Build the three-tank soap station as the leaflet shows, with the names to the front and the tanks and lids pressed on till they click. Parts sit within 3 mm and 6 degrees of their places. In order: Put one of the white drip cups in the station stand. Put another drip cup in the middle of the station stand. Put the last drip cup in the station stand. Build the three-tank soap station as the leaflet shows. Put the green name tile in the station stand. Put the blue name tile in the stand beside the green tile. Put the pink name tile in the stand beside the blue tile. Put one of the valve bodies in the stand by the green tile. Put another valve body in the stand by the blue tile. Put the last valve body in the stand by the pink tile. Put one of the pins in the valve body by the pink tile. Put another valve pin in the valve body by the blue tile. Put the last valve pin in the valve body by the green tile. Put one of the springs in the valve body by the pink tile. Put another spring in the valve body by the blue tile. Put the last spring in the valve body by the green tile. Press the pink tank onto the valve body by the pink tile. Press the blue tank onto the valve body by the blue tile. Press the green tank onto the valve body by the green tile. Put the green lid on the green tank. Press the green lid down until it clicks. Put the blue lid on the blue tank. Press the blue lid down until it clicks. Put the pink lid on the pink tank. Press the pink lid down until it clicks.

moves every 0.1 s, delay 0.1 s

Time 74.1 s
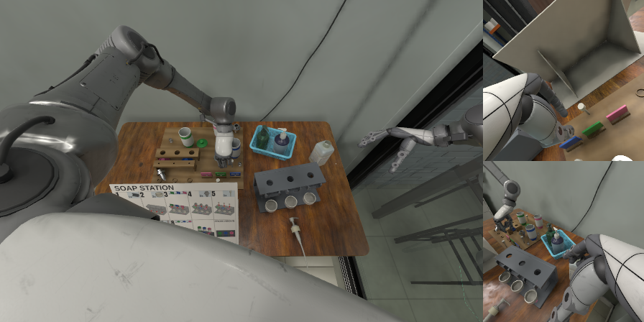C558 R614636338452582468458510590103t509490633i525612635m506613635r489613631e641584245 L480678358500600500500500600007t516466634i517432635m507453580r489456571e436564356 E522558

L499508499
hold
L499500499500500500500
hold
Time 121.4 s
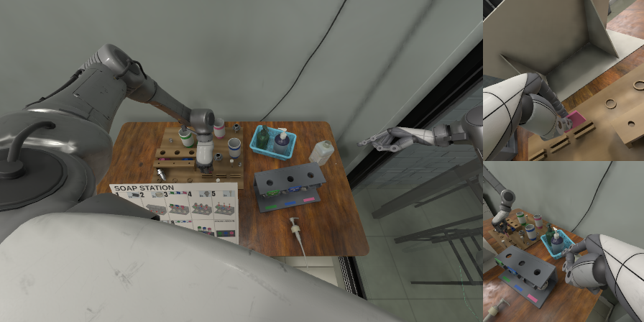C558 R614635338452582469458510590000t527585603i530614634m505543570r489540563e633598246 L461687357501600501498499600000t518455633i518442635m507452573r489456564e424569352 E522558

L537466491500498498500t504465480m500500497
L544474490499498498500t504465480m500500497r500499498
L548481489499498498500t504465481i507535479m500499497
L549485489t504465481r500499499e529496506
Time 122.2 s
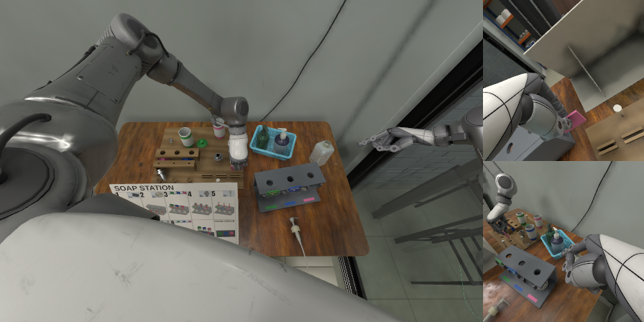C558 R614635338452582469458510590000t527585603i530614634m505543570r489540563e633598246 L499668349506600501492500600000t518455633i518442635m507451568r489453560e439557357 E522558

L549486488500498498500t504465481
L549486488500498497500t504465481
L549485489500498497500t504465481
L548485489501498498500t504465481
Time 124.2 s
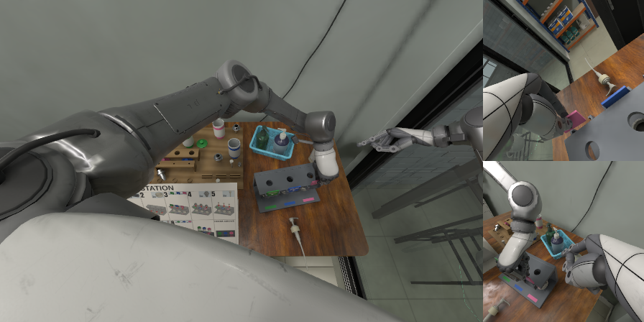C558 R613636338452582469458510590000t527585603i530614634m505543570r489540563e633598246 L575668332517599503480500598000t518455633i518442635m507451568r489453560e493573343 E522558

Lt504465481
Lt504465481
R498498500 L497499500t504465481
R497498500 Lt504465481
L497499499t504465481
Lt504465481
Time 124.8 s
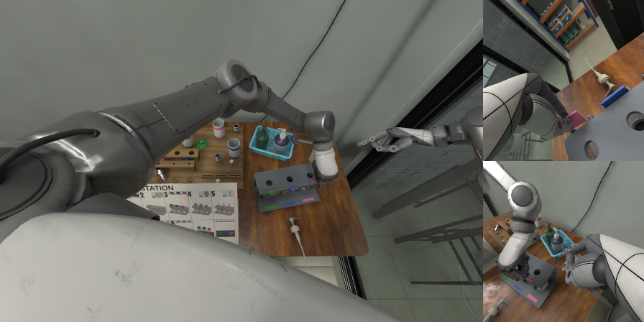C558 R613636338452582469458510590000t527585603i530614634m505543570r489540563e633598246 L574668333517598504480500598000t518455633i518442635m507451568r489453560e492573343 E522558

R499499499 Lt504465481
Lt504465481
L499500500498500500500t504465481
L499501500496501499500t504465481
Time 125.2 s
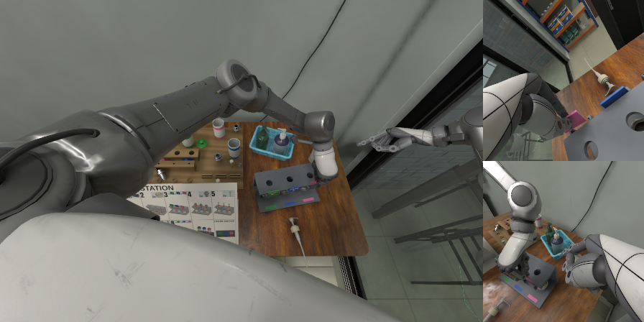C558 R613636338452582469458510590000t527585603i530614634m505543570r489540563e633598246 L574668333517598503480500598000t518455633i518442635m507451568r489453560e492573343 E522558

L499502500494501499500t504465481
L499503501495501499500t504465481
L499503500497500499500t504465481
L498504499499500500500t504465481
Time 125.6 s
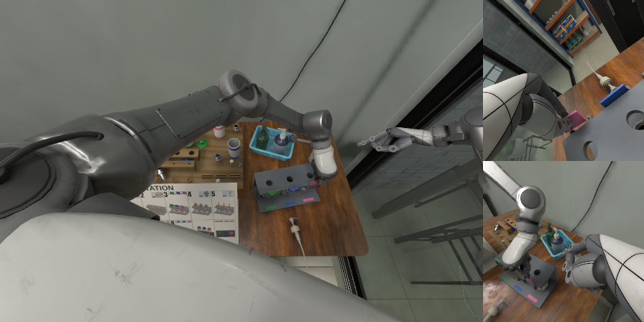C558 R613636338452582469458510590000t527585603i530614634m505543570r489540563e633598246 L574669333518598496481508598000t518455633i518442635m507451568r489453560e493578341 E522558

L498503500t504465481
L497501501t505465481
L496500501t505465481
L495499500t505465481
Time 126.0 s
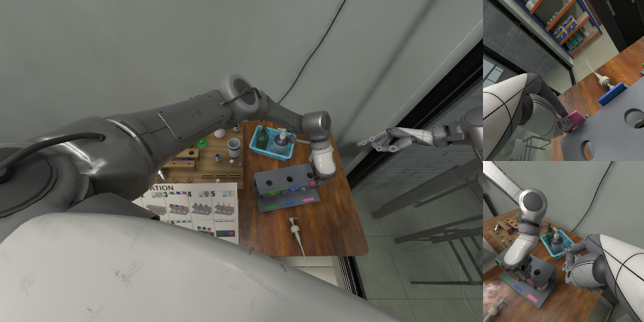C558 R613636338452582469458510590000t527585603i530614634m505543570r489540563e632598246 L574670333518598495481508598000t518455633i518442635m507451568r489453560e493580340 E522558

L495499499t505465481
L495499499t505465481
L497500499499500503500t505465481
L500501500499500507500t505465481
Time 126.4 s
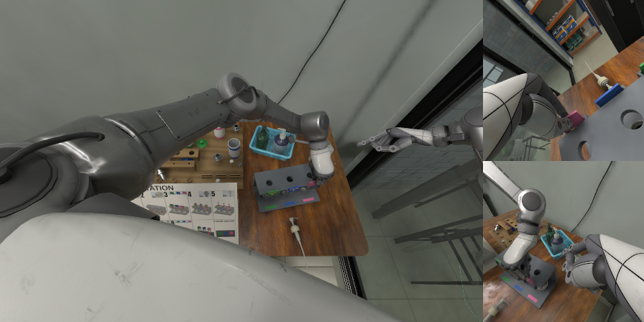C558 R613636338452582469458510590000t527585603i530614634m505543570r489540563e633598246 L573671333518598495481508598000t518455633i518442635m507451568r489453560e492579341 E522558

L502502500499500509500t505465481i508535478
L503501500498500510500t505465481
L502501499499500508500t505465481
L501503499500500505500t505465481e518515477
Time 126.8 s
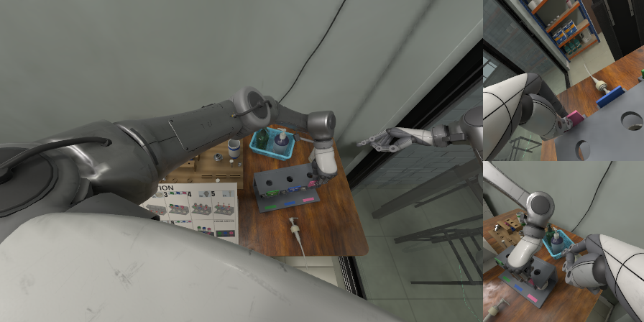C558 R613636338452582469458510590000t527585603i530614634m505543570r489540563e632598246 L574672334505600492480509598000t518455633i518442635m507451568r489453560e500583334 E522558

L499504498t505465481e514518480
L499504498500500501500t505465481e511519478
L497504498t505465481
L497504497t505465481e508515482
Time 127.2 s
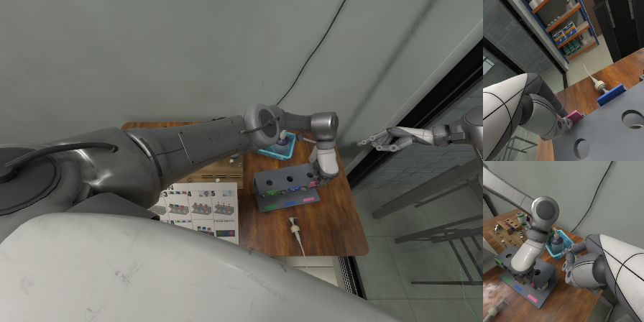C558 R613635339452582469458510590000t527585603i530614634m505543570r489540563e633598246 L575673334501600491480509598000t518455633i518442635m507451568r489453560e506588326 E522558

L497503497t505465481e505510488
L497502498501500500500t505465481e502505494
Lt505465481
Lt505465481
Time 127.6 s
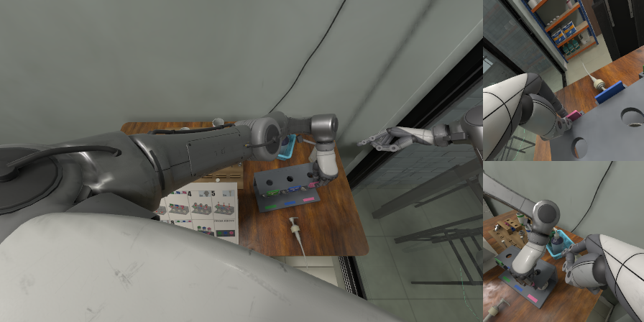C558 R613635339452582469458510590000t527585603i530614634m505543570r489540563e633598247 L575675334501600492480508598000t518455633i518442635m507451568r489453560e508592322 E522558

Lt505466481
Lt505466481
L497498498t505466481
Lt505466481
Lt505466481
Lt504466481
Lt502478490i504523489
Lt500496499i500504499
Lt500501500i499500500
L497498497i499500500
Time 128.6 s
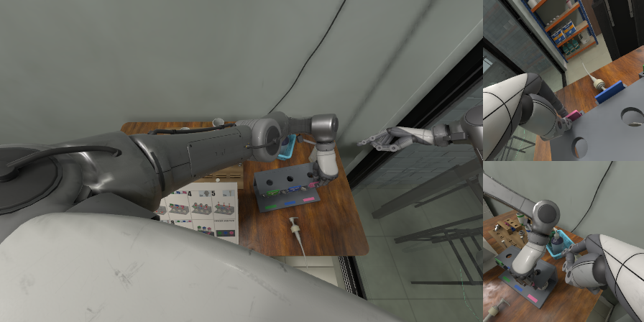C558 R613635339452582469458510590000t527585603i530614634m505543570r489540563e633598247 L575675334501600492480508598000t518456633i518441635m507451568r489453560e508592322 E522558

Lt500501499i500500499
L497499497t500501500i500500499
Lt500504500i500497499
Lt498511501i499491500m500500502r500502504
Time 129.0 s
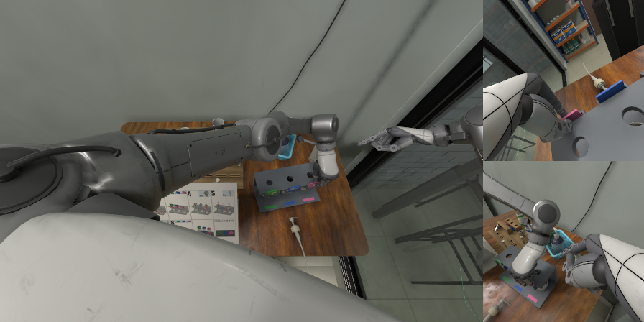C558 R613635339452582469458510590000t527585603i530614634m505543570r489540563e633598247 L575675334501600492480508598000t517457633i517439635m507451568r489453560e508592321 E522558

Lt497517501i499486500m500502507r500501505
Lt496522501i499487501m500501505r500501506
Lt496521501i499494501m500501507r500501506
Lt497518501m500499504r500501505
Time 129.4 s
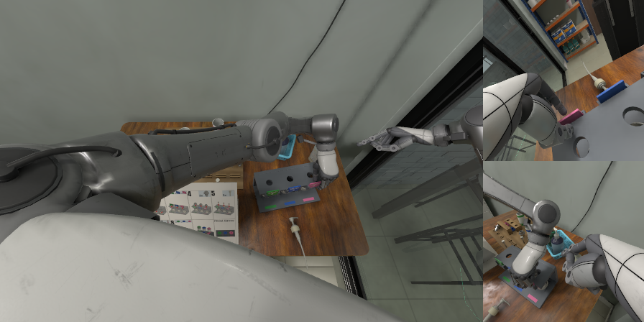C558 R613635339452582469458510590000t527585603i530614634m505543570r489540563e633598247 L575675334501600492480508598012t516467633i516426635m507453573r489454565e508592321 E522558

Lt498514501i500501500m500499504r500502504
Lm500500502e499498503
L495499497t499505501m500500502r500501502
Lt499503501m500500502r500500501e499495505
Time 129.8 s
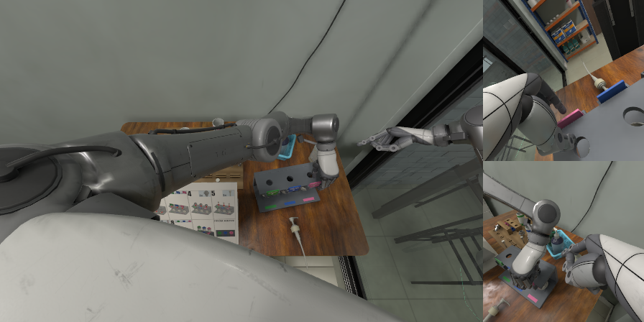C558 R613635339452582469458510590000t527585603i530614634m505543570r489540563e633598247 L576675334501600492480508598025t514480633i516425636m507452577r489456570e508591322 E522558

L495498498t500502501m500500502
Lt500501501
Lt500500501e499499502
L495498496t500500501
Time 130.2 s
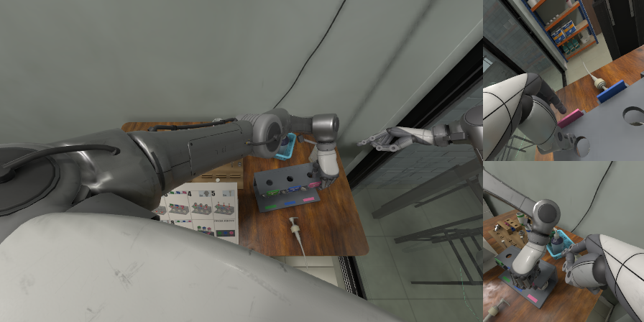C558 R613636339452582469458510590000t527585603i530614634m505543570r489540563e633598247 L576675334501600492480508598024t514479634i516425636m507453579r489456571e508589323 E522558

L494495497t500499501e497494507
L494485497t500498501e493484517
L491474498500502501500t501496500e490472525
L481470499501507502500e488468527
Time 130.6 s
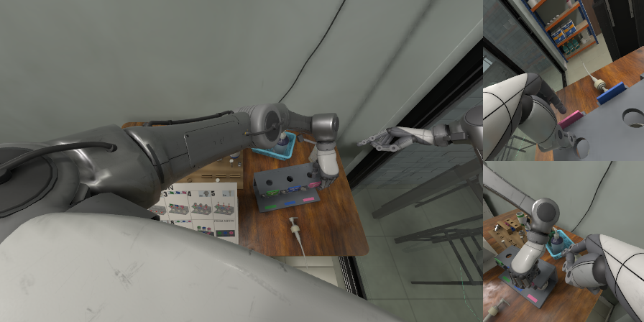C558 R613636339452582469458510590000t527585603i530614634m505543570r489540563e632598247 L575673334501600492480508598023t514478635i516425636m507453580r489456571e506584328 E522558

L468477501502511503500e484473524
L455488504501511504500t500498499
L447498505501510504500e471488522
L444504505501510504500e469493519
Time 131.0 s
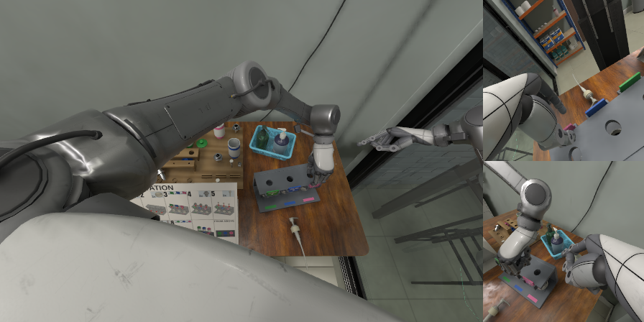C558 R613636338452582469458510590000t527585603i530614634m505543570r489540563e633598246 L563665335497600495492504600019t514474635i516425636m507453580r489456571e498570341 E522558

L444506505501510504500
L444506505501510504500
L445506505502510504500
L445506505502510505500
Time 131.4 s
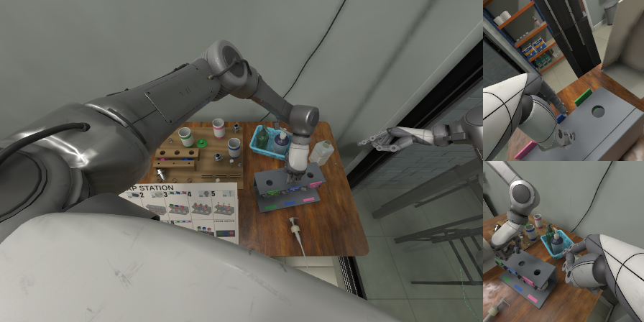C558 R613635338452582469458510590000t527585603i530614634m505543570r489540563e633598246 L541667337492600499506502600018t515473634i516425636m507453580r489456571e485565349 E522558

L445507505502511505500
L444507505502511505500
L444507506502510504500e475501508
L444507506501510504500e473501507
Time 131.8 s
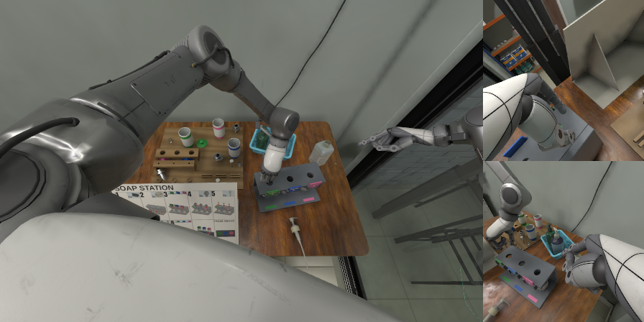C558 R613635338452582469458510590000t527585603i530614634m505543570r489540563e633598246 L518670340487599504521499598018t515473634i516425636m507453580r489456571e475560354 E522558

L444507505501511505500e472504505
L445507505502511505500e473503504
L445507505502510504500e472502503
L444507505502510504500e470503502
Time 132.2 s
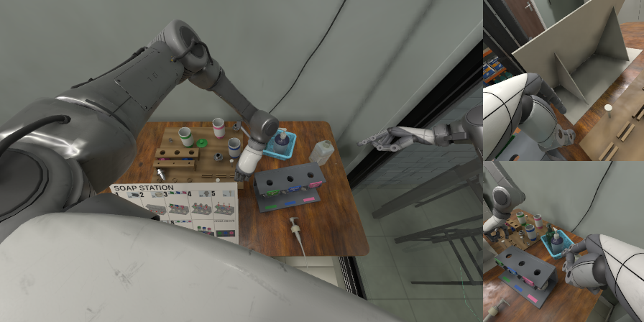C558 R613635338452582469458510590000t527585603i530614634m505543570r489540563e633598246 L496673343483598509536498593018t515473634i516425636m507453580r489456571e463559356 E522558

L445507505503510505500e471505501
L444508504503511505500e470507500
L445507505502511505500
L445507505502510504500e470505498
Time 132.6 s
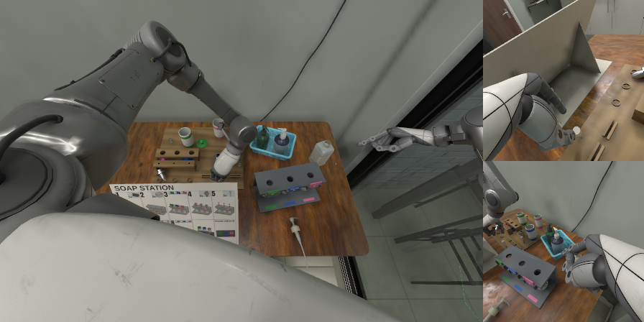C558 R613636338452582469458510590000t527585603i530614634m505543570r489540563e633598246 L473676345480597516550496587018t515473634i516425636m507453580r489456571e449561357 E522558

L445507505502510504500e470505497
L444507504502510504500e467507495
L445507505503511505500e472505495
L445507504503511505500e472505494
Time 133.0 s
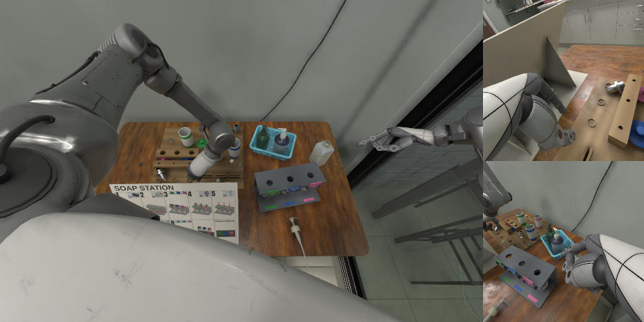C558 R613635338452582469458510590000t527585603i530614634m505543570r489540563e633598246 L450680348478595522562497578018t515473634i516425636m507453580r489456571e435562356 E522558

L446507505502510504500e469505492
L446507504502508503500e472504492
L448508505502508503500e470504490
L451509505502508504500e473508489
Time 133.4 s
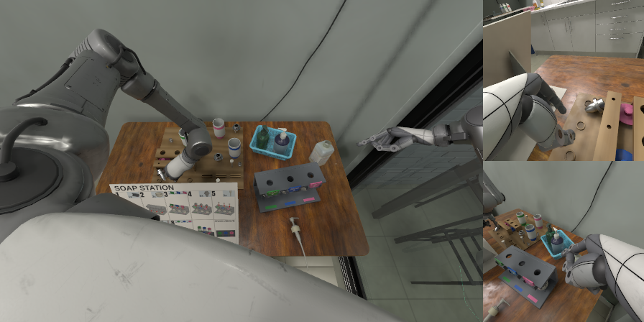C558 R614635338452582469458510590000t527585603i530614634m505543570r489540563e633598246 L428683351477593528573498568018t515473634i516425636m507453580r489456571e422563353 E522558

L457510504502508504500
L470510503502509503500
L483508501502507503500e495509496
hold
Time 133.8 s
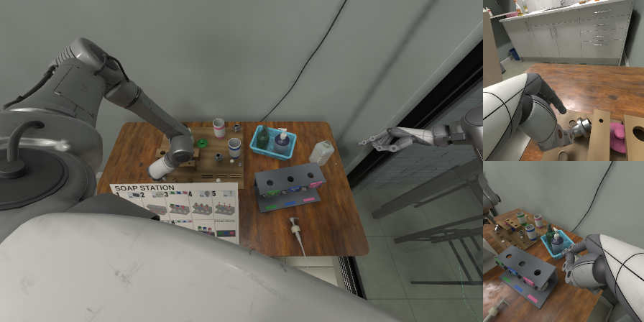C558 R614635339452582469458510590000t527585603i530614634m505543570r489540563e634598246 L411688354477592533581500559018t515473634i516425636m507453580r489456571e414565350 E522558

L498500499501501501500
hold
hold
hold
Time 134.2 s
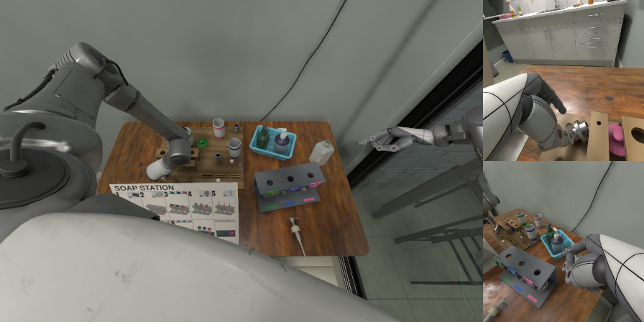C558 R614635339452582469458510590000t527585603i530614634m505543570r489540563e633598246 L409688354476591535583500556018t515473634i516425636m507453580r489456571e413567349 E522558

hold
L501500499
R501500498
hold
hold
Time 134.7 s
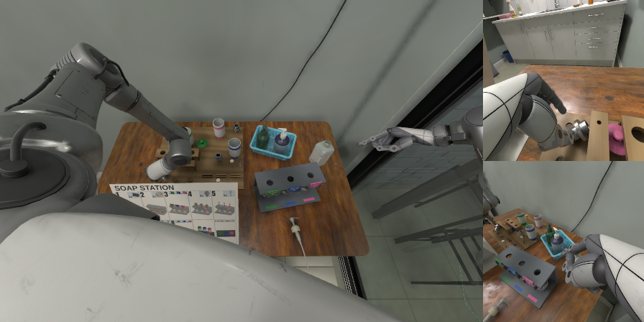C558 R614636338452582469458510590000t527585603i530614634m505543570r489540563e633598246 L409689354476591535583500556018t515473634i516425636m507453580r489456571e413567349 E522558

hold
L498511501
L497523503
L497528504
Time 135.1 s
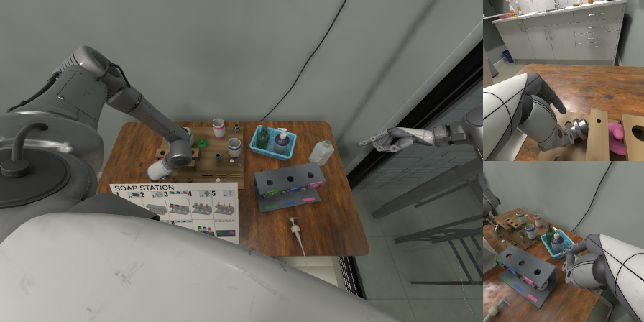C558 R614636338452582469458510590000t527585603i530614634m505543570r489540563e633598246 L408692354476591535583501556018t515473634i516425636m507453580r489456571e413569349 E522558

L497525504
L498519503
L498513501
L499506500
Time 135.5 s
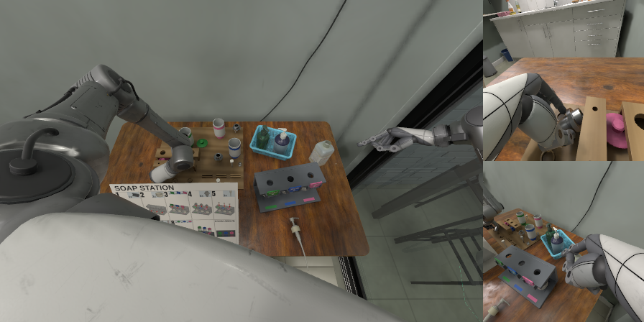C558 R614636338452582469458510590000t527585603i530614634m505543570r489540563e634598246 L408702356476591534583501556018t515473634i516425636m507453580r489456571e416578347 E522558

hold
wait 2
Lt501497500i500504500
Lt501496500i500505500
Li500505500
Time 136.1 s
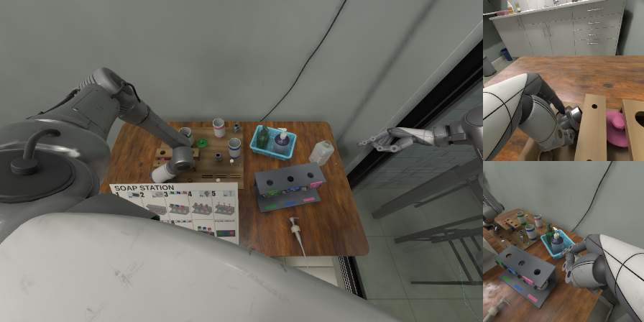C558 R614636338452582469458510590000t527585603i530614634m505543570r489540563e633598246 L407703356476591535583500556016t515472634i516426636m507453580r489456571e417580346 E522558

Lt500496500i500506500
hold
L500500499t501497500i500501499
Lt501490497i502512496m500500499r500500499
Lt502478493i504523492m500500496r500500497
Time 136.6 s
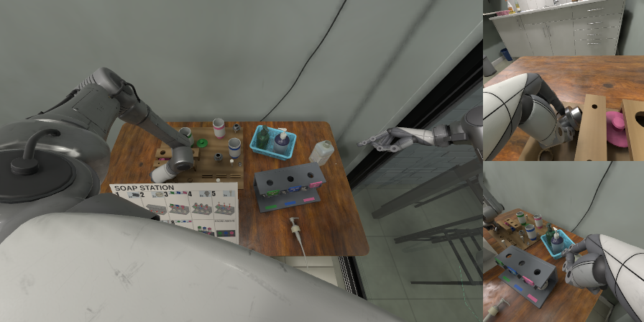C558 R614636338452582469458510590000t527585603i530614634m505543570r489540563e633598246 L407703357476591535583500556011t515469634i516431636m507453580r489456571e417580346 E522558

Lt503472489i505529488
Lt503471488i505529487m500500497r500500497
L501495498t503474490i504526489m500500497r500500497
L503488495t501483495i501519494m500500497r500500497
